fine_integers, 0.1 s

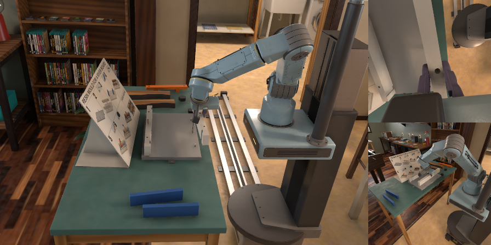R 451 168 923, 1 -39 -92, -100 -5 1, 23. Base. Camera 598 1338 1555, -7 -87 -49, -100 6 5
45112,16782,92342,20471,-19521,4139,2269,0,0,0

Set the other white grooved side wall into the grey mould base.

45066,15593,92238,19953,-19873,4115,1106,4,-12,0
